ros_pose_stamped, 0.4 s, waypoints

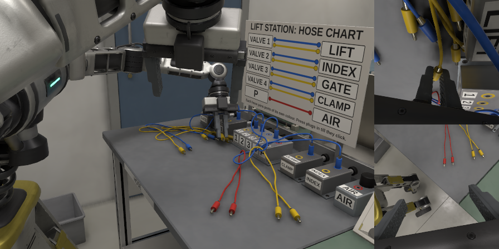R 358 -206 318, 10 51 -85, 96 -28 -5, 100. L 528 330 38, 0 -47 -88, 100 1 0, 12. Base. Camera 287 -673 431, 12 94 -33, 99 -12 0
right_pose: {position: {x: 0.3580, y: -0.2057, z: 0.3180}, orientation: {x: -0.774, y: -0.572, z: -0.201, w: 0.183}}
right_gripper: {position: 0.1000}
left_pose: {position: {x: 0.5285, y: 0.3297, z: 0.0376}, orientation: {x: 0.682, y: 0.689, z: -0.173, w: 0.173}}
left_gripper: {position: 0.0122}
base: {forward: 0.0000, left: 0.0000, turn_left: 0.000}

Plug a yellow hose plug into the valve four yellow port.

right_pose: {position: {x: 0.3579, y: -0.2059, z: 0.3180}, orientation: {x: -0.774, y: -0.572, z: -0.201, w: 0.183}}
left_pose: {position: {x: 0.5371, y: 0.3185, z: 0.1176}, orientation: {x: 0.777, y: 0.591, z: -0.031, w: 0.213}}
left_gripper: {position: 0.0000}
